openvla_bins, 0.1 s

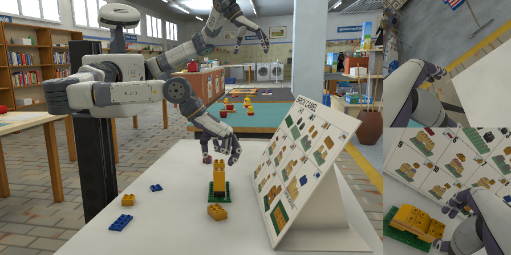R 76 88 846, 3 97 23, 99 0 -15, 45, tips 15 16 124, 23 77 125, 6 76 125, -10 40 63, -22 40 56. L 233 -304 1221, 4 98 22, -97 -2 25, 96, tips 15 12 123, 21 -106 124, 4 -106 125, -13 -107 122, -28 -104 102. Base. Camera 383, -4 -98 -22

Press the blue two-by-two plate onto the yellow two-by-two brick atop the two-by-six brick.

128 126 128 128 128 128 118 128 128 128 128 128 128 129 128 128 128 128 129 128 128 129 128 128 128 128 128 128 255 128 128 128 128 128 128 128 128 128 128 128 128 128 128 128 128 128 128
